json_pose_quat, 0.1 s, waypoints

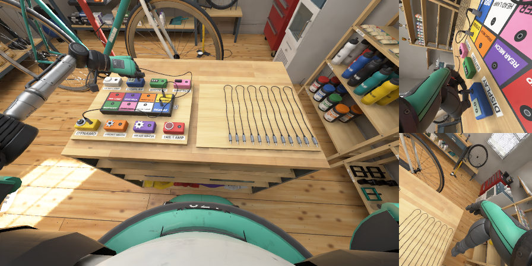R 571 -302 431, 0 0 -100, 100 0 0, 96, tips 15 -12 123, 21 106 124, 4 106 125, -13 107 122, -28 104 102. L 663 330 63, 58 -2 -81, -8 99 -8, 0, tips 16 -36 107, 19 -58 109, 7 -45 63, -10 -43 56, -22 -42 51. Base. Head 3 53. Camera 120 2 472, 51 3 -86, 5 -100 -1
{"right": {"position": [0.571, -0.302, 0.431], "rotation": [0.001, -0.707, -0.708, 0.001], "gripper": 0.096, "thumb": [0.015, -0.012, 0.123], "index": [0.021, 0.106, 0.124], "middle": [0.004, 0.106, 0.125], "ring": [-0.013, 0.107, 0.122], "little": [-0.028, 0.104, 0.102]}, "left": {"position": [0.663, 0.330, 0.063], "rotation": [0.304, -0.050, 0.951, -0.025], "gripper": 0.000, "thumb": [0.016, -0.036, 0.107], "index": [0.019, -0.058, 0.109], "middle": [0.007, -0.045, 0.063], "ring": [-0.010, -0.043, 0.056], "little": [-0.022, -0.042, 0.051]}, "base": [0.000, 0.000, 0.000], "head": [0.051, 0.920]}

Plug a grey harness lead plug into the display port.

{"right": {"position": [0.572, -0.300, 0.430], "rotation": [0.000, -0.707, -0.707, 0.000]}, "left": {"position": [0.663, 0.333, 0.056], "rotation": [0.301, -0.049, 0.952, -0.022], "thumb": [0.021, -0.062, 0.088], "index": [0.024, -0.033, 0.088], "middle": [0.007, -0.045, 0.062], "ring": [-0.010, -0.043, 0.055], "little": [-0.021, -0.041, 0.052]}, "base": [0.000, 0.001, 0.001], "head": [0.062, 0.907]}
